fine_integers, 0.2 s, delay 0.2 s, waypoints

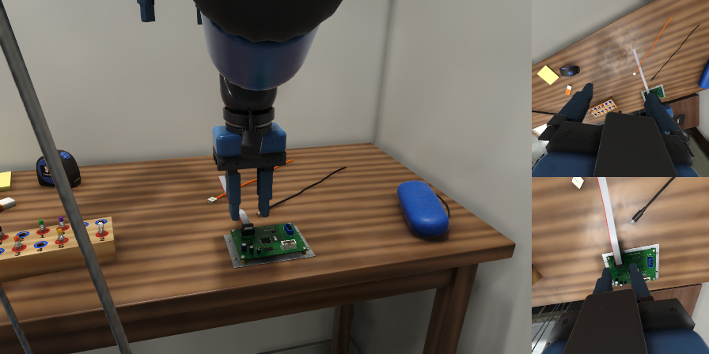R 431 -65 57, 0 0 -100, 55 -83 0, 34. L 578 122 311, 0 0 -100, 0 -100 0, 94. Camera -94 -269 360, 86 29 -41, 33 -95 1
43069,-6518,5724,-30053,-9077,13,3356,57806,12209,31119,31414,1,24,9400

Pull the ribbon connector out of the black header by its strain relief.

43174,-6348,4653,-30027,-9049,92,3355,57850,12217,31085,31413,0,22,9400
